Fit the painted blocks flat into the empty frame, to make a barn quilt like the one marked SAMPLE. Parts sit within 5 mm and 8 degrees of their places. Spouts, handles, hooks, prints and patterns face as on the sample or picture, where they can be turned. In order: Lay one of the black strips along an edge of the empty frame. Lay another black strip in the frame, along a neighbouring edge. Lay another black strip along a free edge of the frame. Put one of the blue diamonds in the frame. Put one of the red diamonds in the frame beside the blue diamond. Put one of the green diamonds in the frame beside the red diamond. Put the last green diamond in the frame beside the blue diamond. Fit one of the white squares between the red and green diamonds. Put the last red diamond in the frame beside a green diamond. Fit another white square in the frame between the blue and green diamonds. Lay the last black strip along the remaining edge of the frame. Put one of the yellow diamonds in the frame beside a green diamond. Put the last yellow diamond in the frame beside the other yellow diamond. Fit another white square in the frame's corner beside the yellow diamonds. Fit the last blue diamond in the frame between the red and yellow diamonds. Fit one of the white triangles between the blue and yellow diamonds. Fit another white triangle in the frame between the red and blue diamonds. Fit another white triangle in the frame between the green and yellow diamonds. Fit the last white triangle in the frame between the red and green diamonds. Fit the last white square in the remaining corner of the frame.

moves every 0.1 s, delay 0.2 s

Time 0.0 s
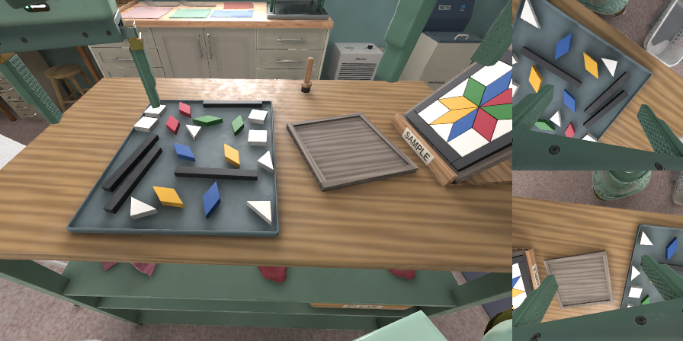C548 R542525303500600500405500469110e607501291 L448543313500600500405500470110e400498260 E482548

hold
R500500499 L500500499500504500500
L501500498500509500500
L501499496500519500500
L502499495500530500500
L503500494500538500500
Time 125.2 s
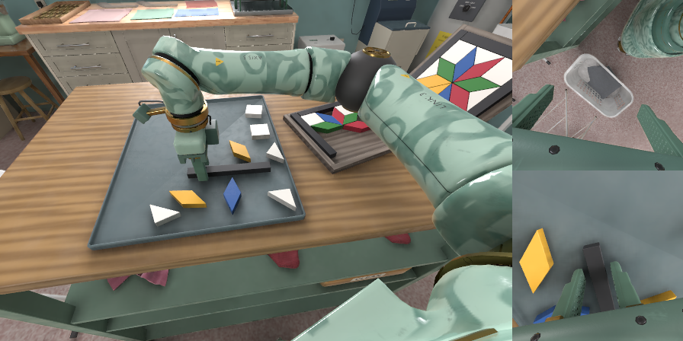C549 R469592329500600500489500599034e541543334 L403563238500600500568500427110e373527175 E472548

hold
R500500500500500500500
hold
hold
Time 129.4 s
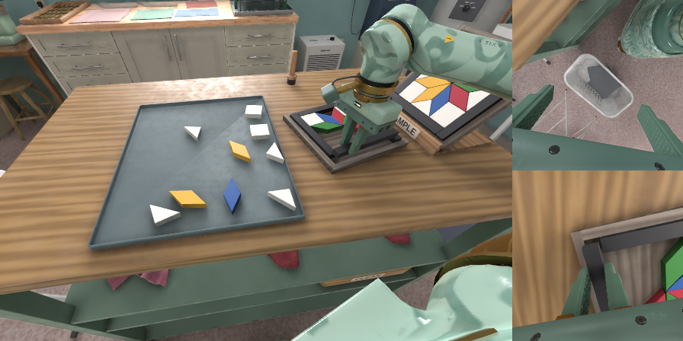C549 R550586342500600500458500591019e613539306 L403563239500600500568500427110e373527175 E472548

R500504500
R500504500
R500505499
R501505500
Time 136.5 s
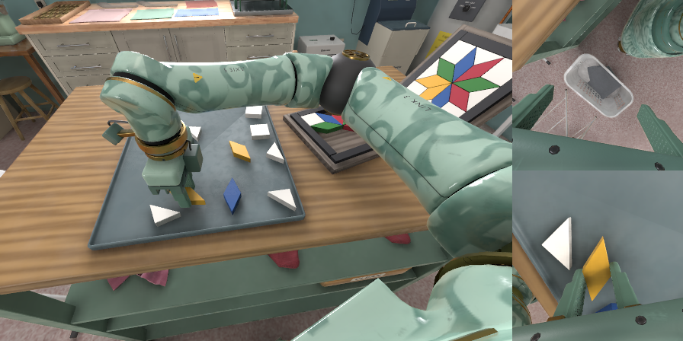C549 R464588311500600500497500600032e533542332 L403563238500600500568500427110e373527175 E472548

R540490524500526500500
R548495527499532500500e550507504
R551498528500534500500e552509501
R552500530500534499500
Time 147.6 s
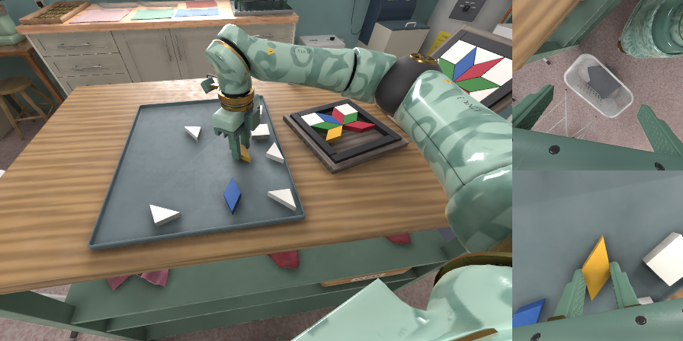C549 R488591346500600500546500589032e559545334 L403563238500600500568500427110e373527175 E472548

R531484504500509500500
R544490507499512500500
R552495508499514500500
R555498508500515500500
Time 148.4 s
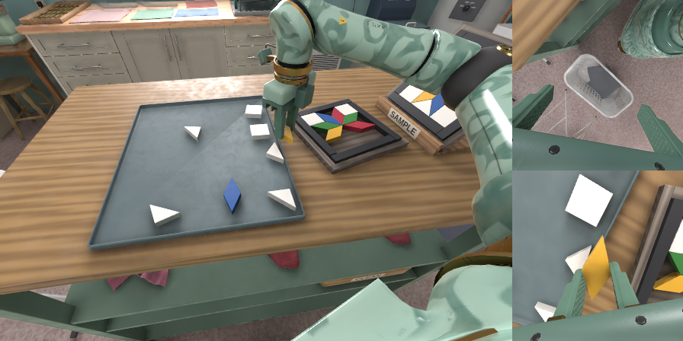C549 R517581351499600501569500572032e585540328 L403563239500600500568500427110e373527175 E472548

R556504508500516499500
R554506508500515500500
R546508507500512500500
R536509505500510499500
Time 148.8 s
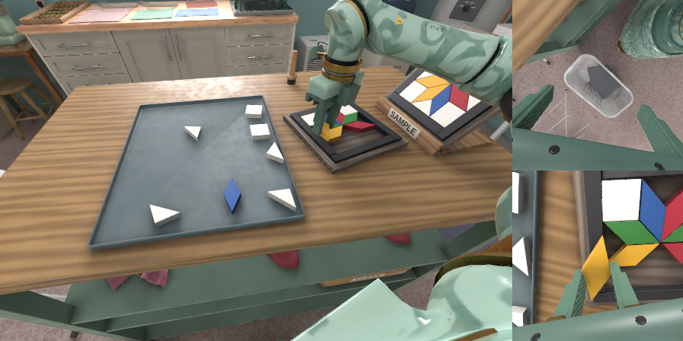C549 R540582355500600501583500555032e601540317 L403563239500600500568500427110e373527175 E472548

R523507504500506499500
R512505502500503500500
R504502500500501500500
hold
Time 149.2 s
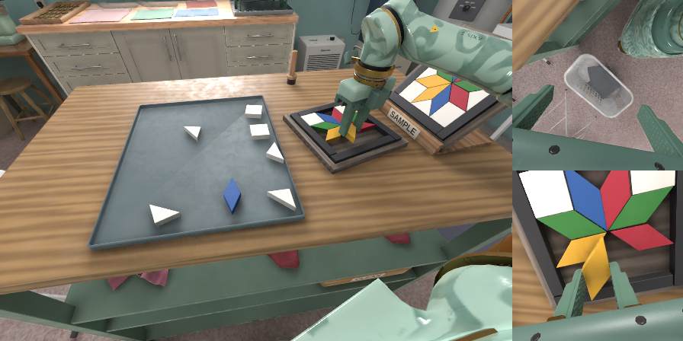C549 R555585357500600500591500542032e610541310 L403563239500600500568500427110e373527175 E472548

hold
R500500500
hold
R500501500
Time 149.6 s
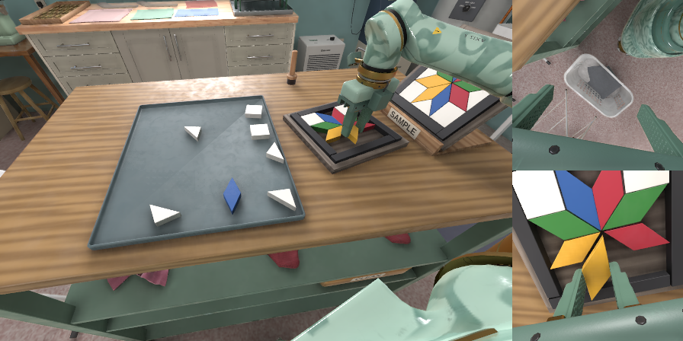C549 R557586357500600500591500541032e610541309 L403563239500600500568500427110e373527175 E472548

R500503500500501500500
R500504499
R500504499
R501504499
R500504500
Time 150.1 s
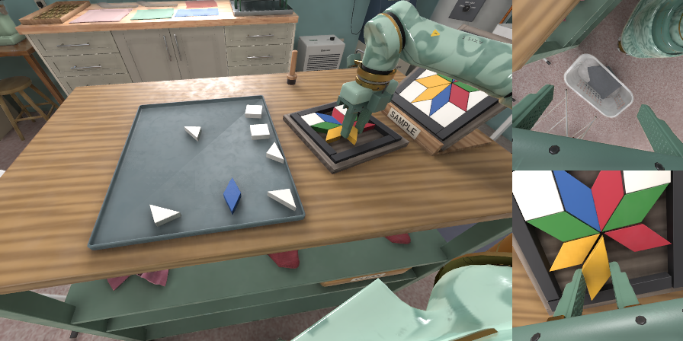C549 R557587357500600500591500541032e610541309 L403563239500600500568500427110e373527175 E472548

R500504500
R500505500
R500505499
R500504499
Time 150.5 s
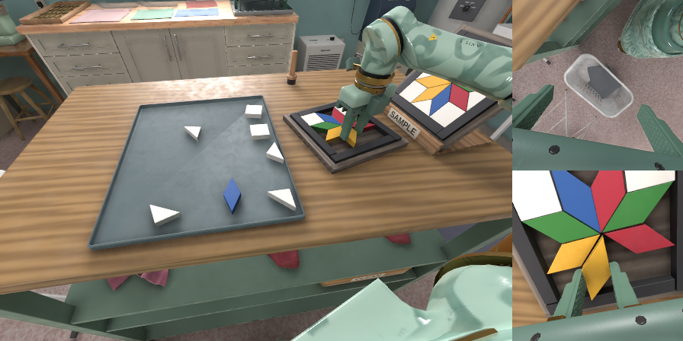C549 R557589357500600500591500541032e610542309 L403563239500600500568500427110e373527175 E472548

R500503499
R500503500500499500500
R500502500
R500502500
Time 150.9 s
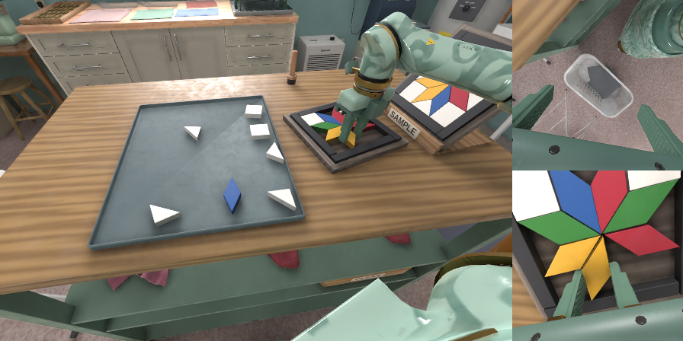C549 R557591357500600500591500541032e611542309 L403563239500600500568500427110e373527175 E472548

hold
hold
R500500500
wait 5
R500500500501500500510
R500500500501500500505
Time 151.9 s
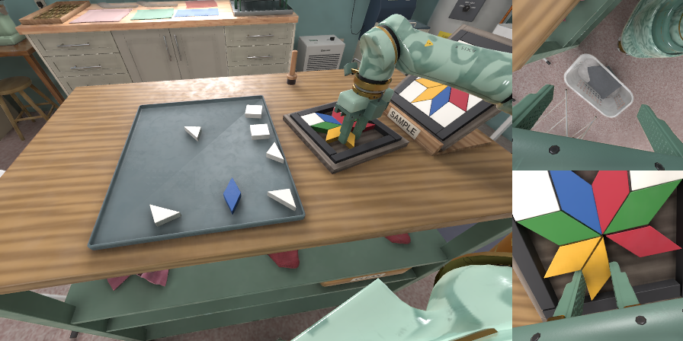C549 R556592357500600500591500542032e610542309 L403563239500600500568500427110e373527176 E472548

hold
hold
R500495499
R500486499
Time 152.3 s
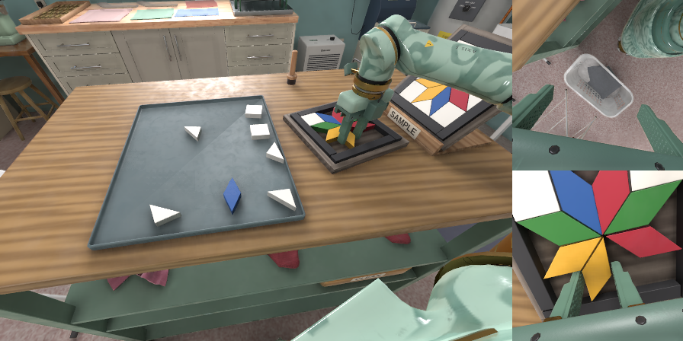C549 R556592357500600501591500542037e611542309 L403563239500600500568500427110e373527175 E472548

R497479500500501500500
R490478502500502500500
R478482504500503500525
R464488505500505500500
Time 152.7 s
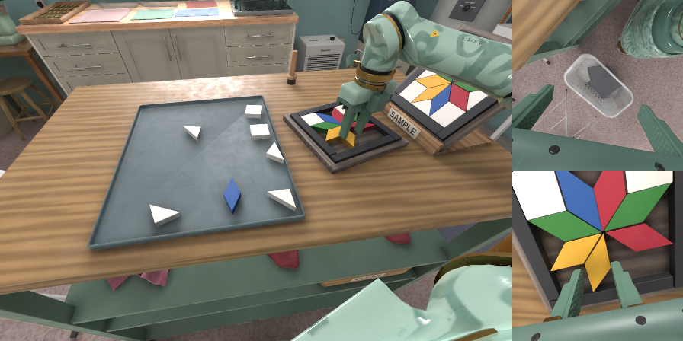C549 R556586357500600501591500541037e610541309 L403563239500600500568500427110e373527176 E472548

R453493507500507500500
R447497508500508500500
R444499508500509500500
R444500508500509500500
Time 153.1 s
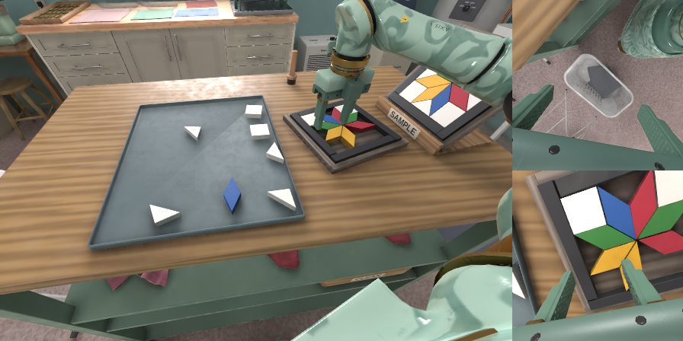C549 R540581360500600500594500533062e601541318 L403563239500600500568500427110e373527175 E472548

R445501508501509500500
R445503507501508500500
R449505507501507501500
R458506506501506501500
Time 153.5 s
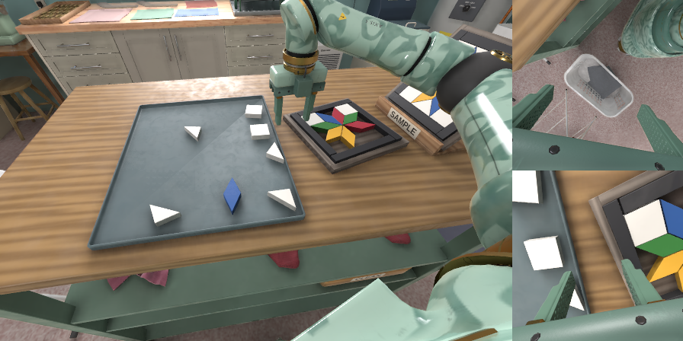C549 R520582363501600500597499522062e582542329 L403563239500600500568500427110e373527175 E472548

R470506504501505500500
R483505503501503500500
R492503501
hold
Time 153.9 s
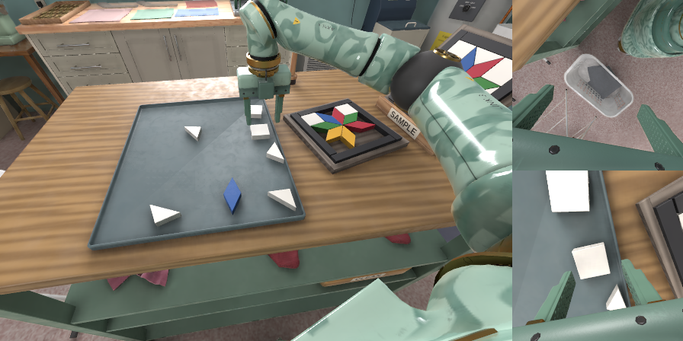C549 R501584365501600500599499513062e565543333 L403563239500600500568500427110e373527175 E472548

hold
hold
R501503500
R500506500
R500508500
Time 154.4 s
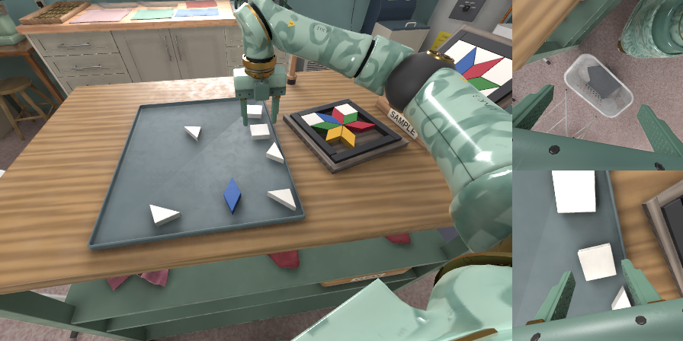C549 R499585365500600501599500512062e564544334 L403563239500600500568500427110e373527175 E472548

R500509500
R501510500
R501509500
R500507500
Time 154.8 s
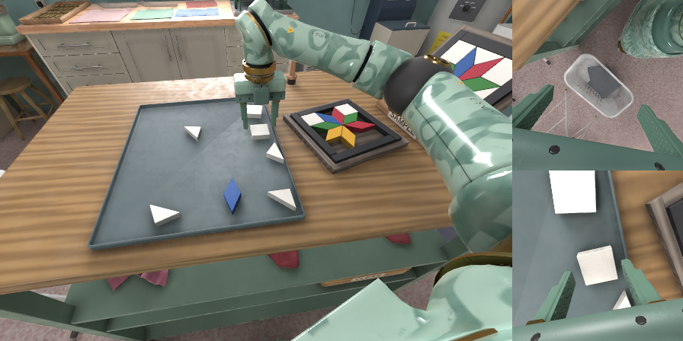C549 R499588366500600501599500512062e564545334 L403563239500600500568500427110e373527175 E472548

R500504500
hold
hold
R500500499500500500482
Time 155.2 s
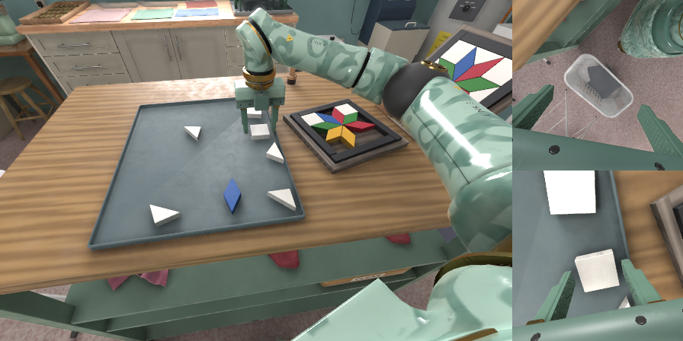C549 R499591366500600501599500512062e564547333 L403563239500600500568500427110e373527175 E472548

hold
hold
hold
hold
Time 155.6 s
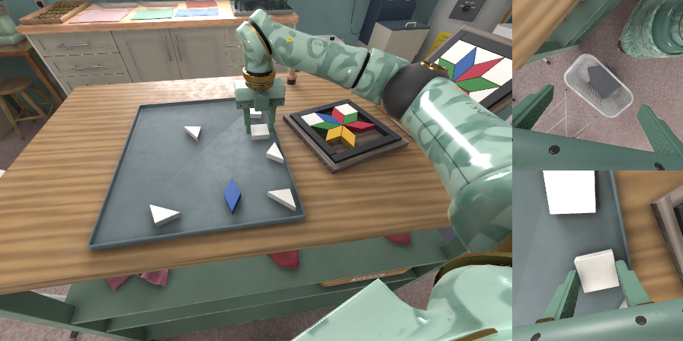C549 R499592366500600501599500512046e564547333 L403563239500600500568500427110e373527175 E472548

R500499500500500500496
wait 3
R501489499
R502478499
R506474498500499500500
R514478495499498500500
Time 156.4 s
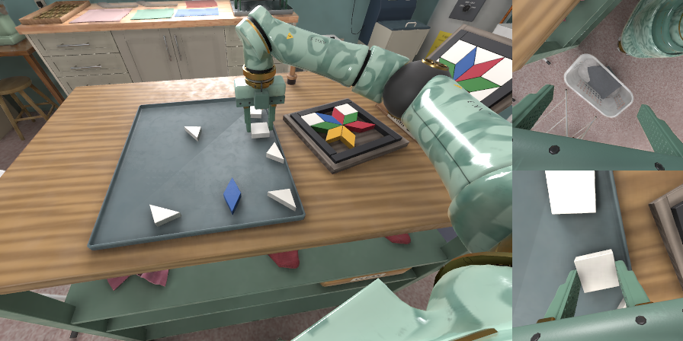C549 R499590366500600501599500512046e564547333 L403563238500600500568500427110e373527175 E472548

R527484491499496500500
R538490488500493500500
R544495485500492500500
R547498484499492500500
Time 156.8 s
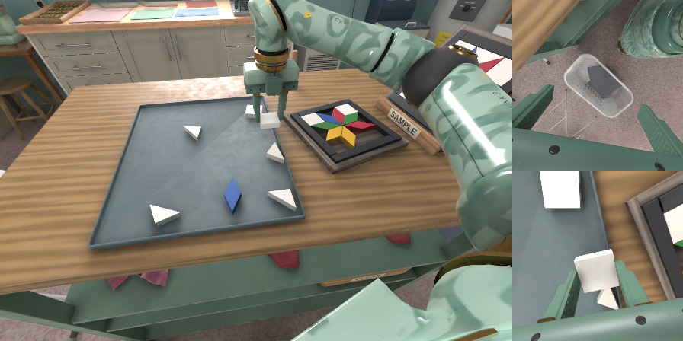C549 R507581363500600501599500517046e569541333 L403563239500600500568500427110e373527175 E472548

R548500484499492500500
R548502484499491500500
R548504484499491500500
R547507484499492500500
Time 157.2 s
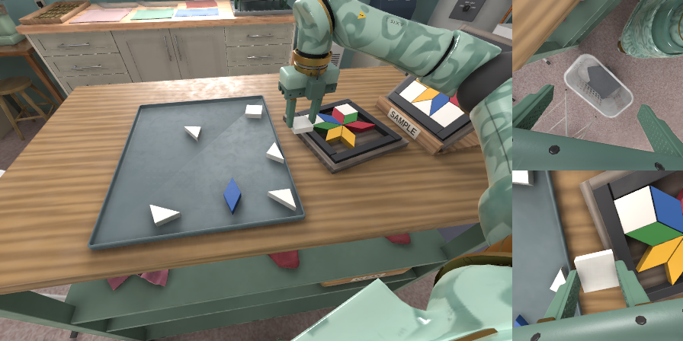C549 R526580357500600501596500528046e588541326 L403563238500600500568500427110e373527175 E472548

R540509486499493500500
R531509489500494499500
R520508493
R510506497500498500500
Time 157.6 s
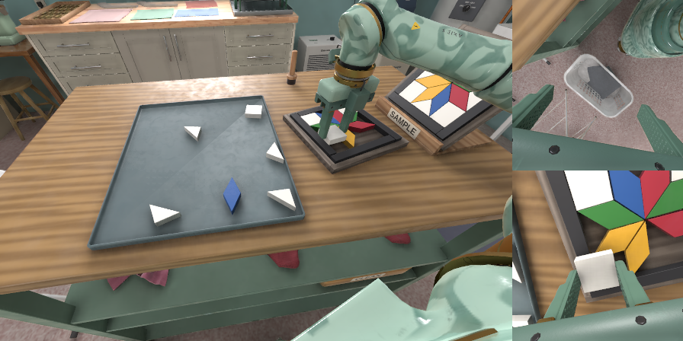C549 R544583351499600500592501539046e604541315 L403563239500600500568500427110e373527176 E472548

R504503499
hold
hold
hold
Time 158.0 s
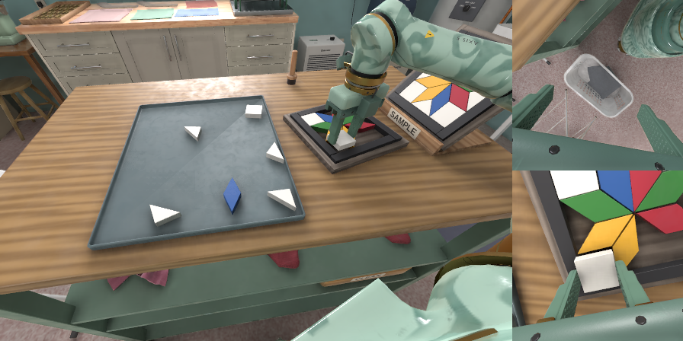C549 R548585350500600500591500541046e609541311 L403563239500600500568500427110e373527175 E472548

hold
hold
R499499500
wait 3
R501500500
R501502500
R501503500
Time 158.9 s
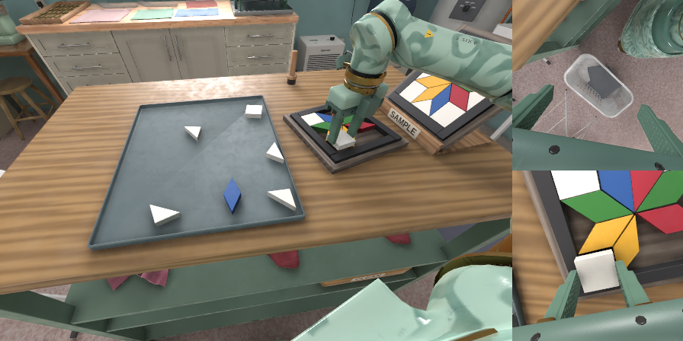C549 R548585350500600501591500541046e609541311 L403563239500600500568500427110e373527175 E472548

R501503500
R501503500500499500500
R500504499
R500504499
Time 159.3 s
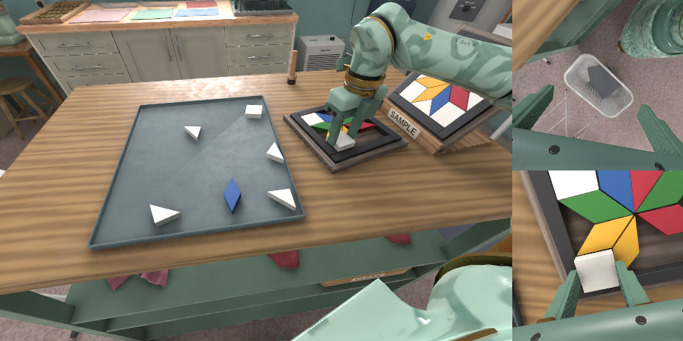C549 R548587350500600500591500541046e609542311 L403563239500600500568500427110e373527175 E472548

R500504500
R500504500
R500503500
hold
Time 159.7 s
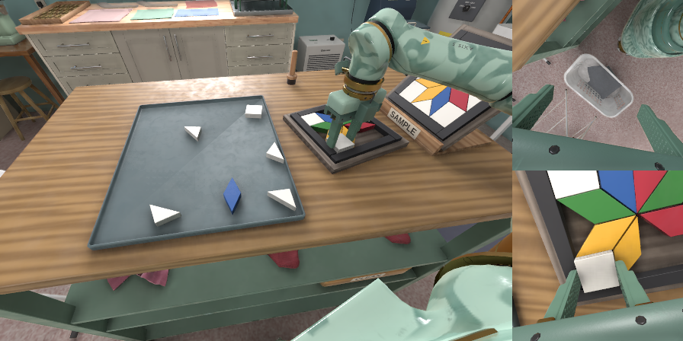C549 R548588350500600500591500542046e609542311 L403563239500600500568500427110e373527175 E472548

R500500499
hold
hold
hold
R501500500500500500510
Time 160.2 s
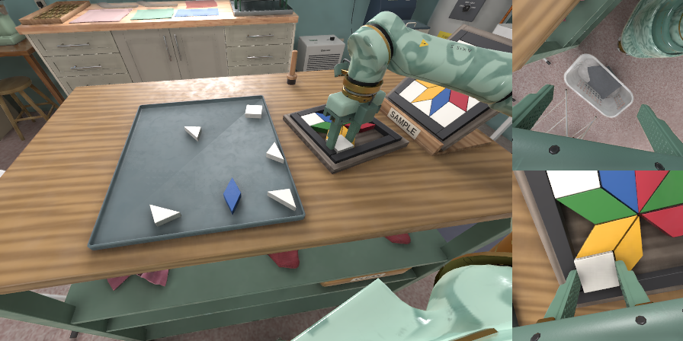C549 R548589350500600500591500542046e609542311 L403563239500600500568500427110e373527175 E472548

R501500500500500500506
hold
hold
R500495500
R500488500
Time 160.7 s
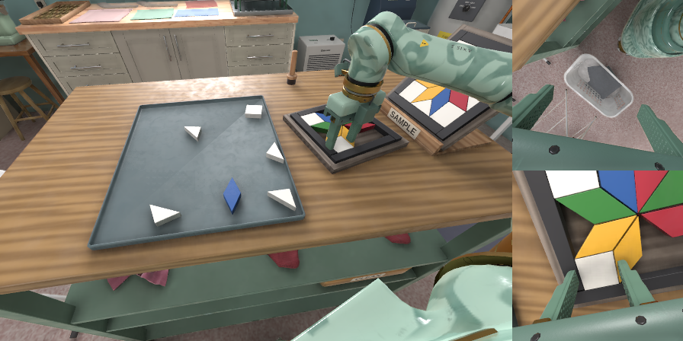C549 R548589350499600500591500542052e609542311 L403563239500600500568500427110e373527176 E472548

R496484498
R491484495
R481487489500500500495
R470491483
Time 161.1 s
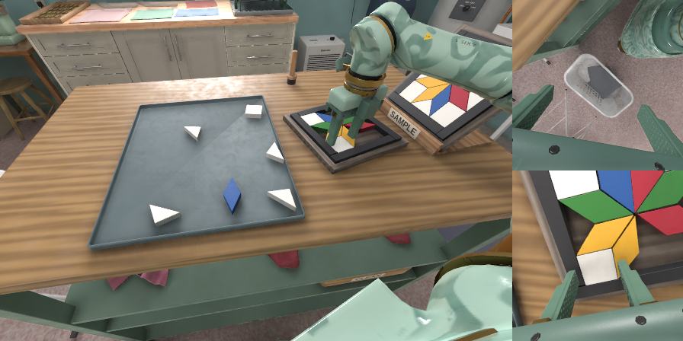C549 R548586350500600500591500542052e609541311 L403563239500600500568500427110e373527175 E472548

R461494479
R457497476500499500500
R456499475
R456500475499499500500
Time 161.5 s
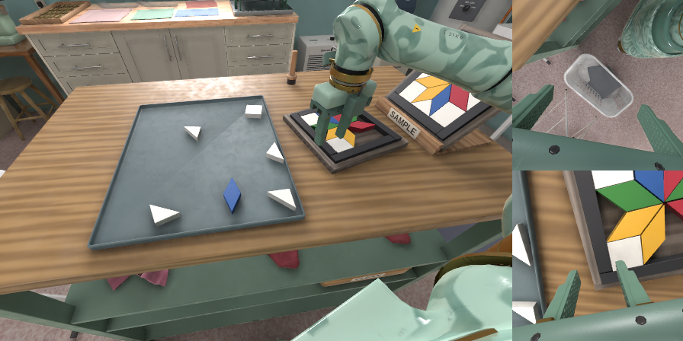C549 R539582345500600500591500542047e603541317 L403563239500600500568500427110e373527176 E472548

R456500475499499500500
R455500475
R456500474
R456500475500499501500
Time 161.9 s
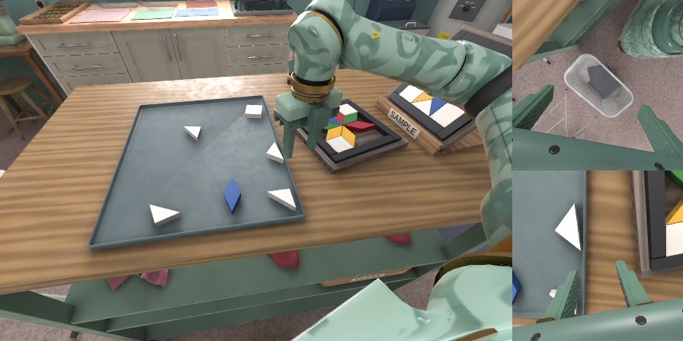C549 R518581333500600500590500543047e589543326 L403563239500600500568500427110e373527176 E472548

R456501475
R456504475500499500500
R461506477
R468506481
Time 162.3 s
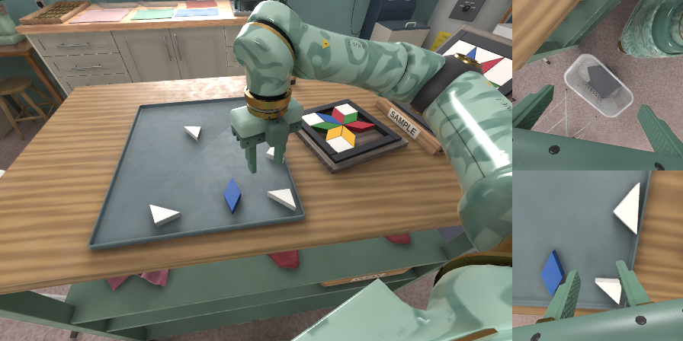C549 R500582323500600500590500544047e570544333 L403563239500600500568500427110e373527176 E472548

R477505487500499501500
R487504493
R495503497
hold
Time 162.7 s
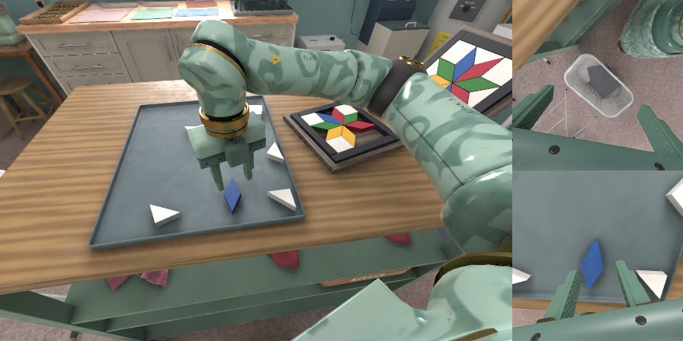C549 R486584315501600500589499545047e554546334 L403563239500600500568500427110e373527176 E472548

R500500499
hold
hold
R501502500
R501505500
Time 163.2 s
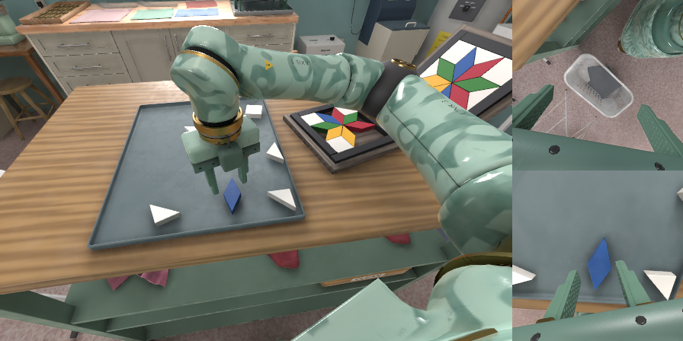C549 R485585314500600500589500545047e552547334 L403563239500600500568500427110e373527175 E472548

R501508500
R501510500500501500500
R501510500
R501509500
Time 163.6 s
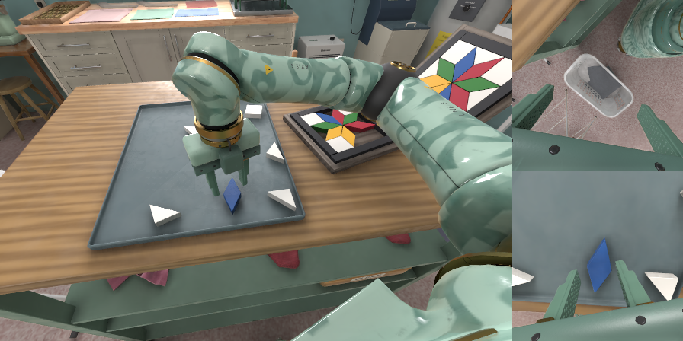C549 R485587314500600500589500546047e553548334 L403563239500600500568500427110e373527175 E472548

R501506500
R500504499
R500502499
hold
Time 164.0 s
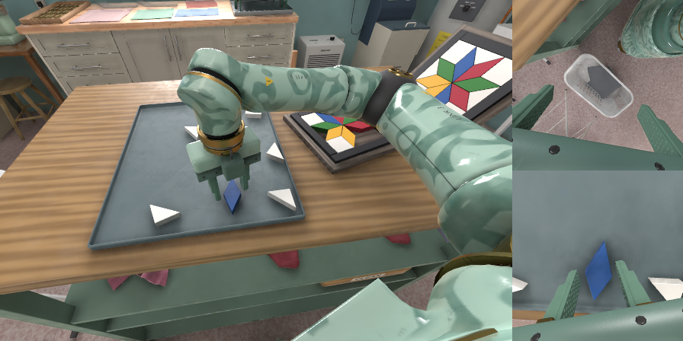C549 R485591314500600500589500545047e554550334 L403563239500600500568500427110e373527175 E472548

hold
R501499500500500500460
R501499500500500500460
R500500499500500500465
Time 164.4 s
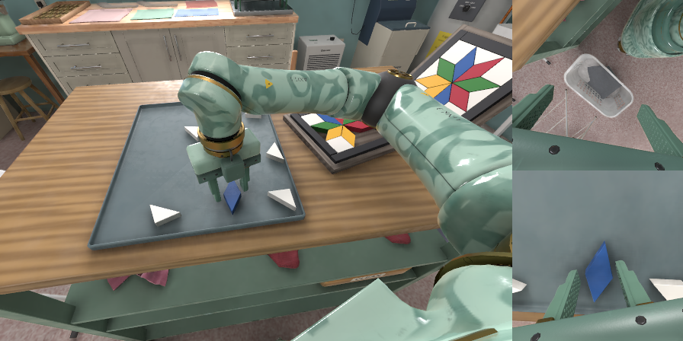C549 R485591314500600500589500545047e553551334 L403563239500600500568500427110e373527175 E472548

R500500499
hold
hold
R500489500
R501478500
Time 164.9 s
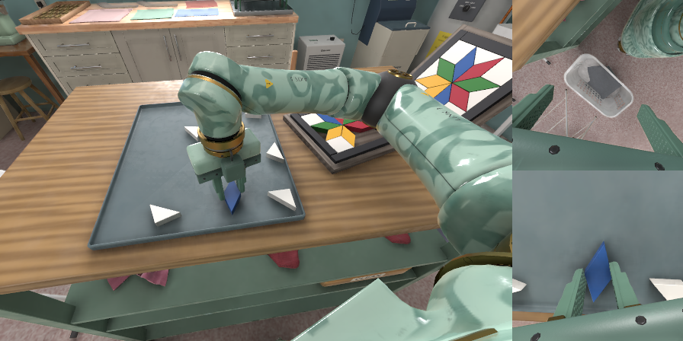C549 R485591314500600500589500545032e554551334 L403563239500600500568500427110e373527175 E472548

R506474503500498500500
R514478508500496500500
R527484516500493500500
R538489523500490500500e543492496
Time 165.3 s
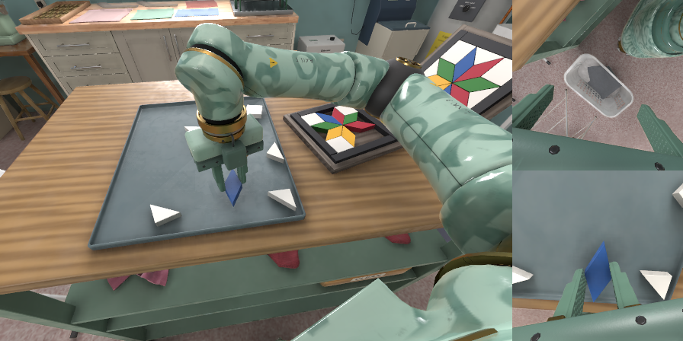C549 R487583315500600500589500546032e554546335 L403563239500600500568500427110e373527176 E472548

R545495527500488500500
R547498528500487500500
R547499529500487499500
R548499529500487499500
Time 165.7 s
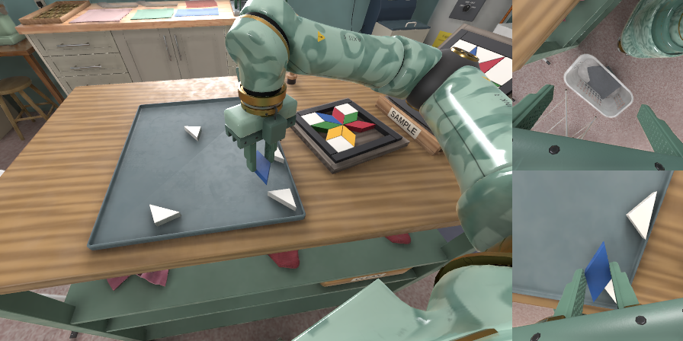C549 R502579325499600500581501559032e570542333 L403563238500600500568500427110e373527175 E472548

R548500529500487499500
R548500528500487500500
R548500528500487500500
R548499528500487500500
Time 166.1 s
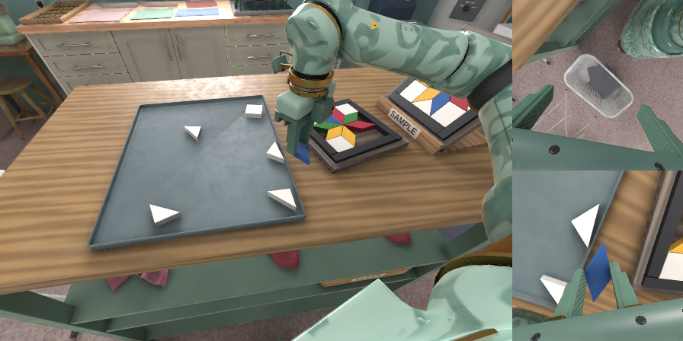C549 R522580337500600500568500573032e590539325 L403563238500600500568500427110e373527175 E472548

R548500529501487499500
R547501529501487499500
R547504528500487499500
R546507527500488500500
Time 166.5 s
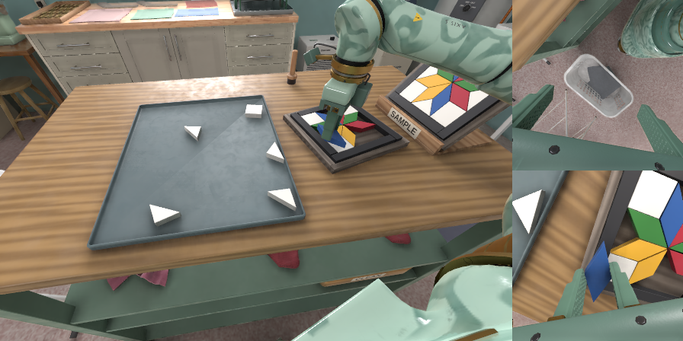C549 R542580349499600500554500584032e603538316 L403563238500600500568500427110e373527175 E472548

R539509524500489500500
R531510519501491499500
R519508512501494499500
R509505505
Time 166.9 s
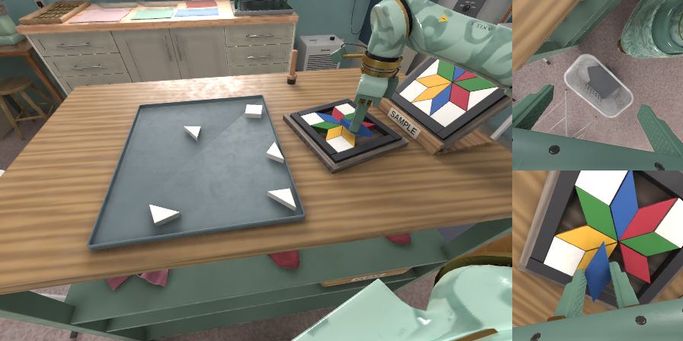C549 R559583360499600499539501592032e610539310 L403562238500600500568500427110e373527175 E472548

R503502502
hold
R500500500
hold
